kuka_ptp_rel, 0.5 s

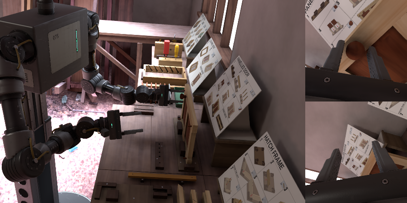R joints 35 33 -95 122 63 -22 -101, 501 -69 338, 87 48 10, 30 -36 -88, 56. L joints -8 14 -6 106 29 -11 125, 545 413 234, 94 35 0, 16 -43 -89, 42. Torso joints 910. Base. Camera 878 -1045 1015, -28 83 -49, 93 36 7

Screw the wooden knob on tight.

L: PTP_REL {A1 0.00, A2 0.09, A3 0.10, A4 0.36, A5 -0.24, A6 -0.90, A7 1.75}
L: GRIP(26.1)
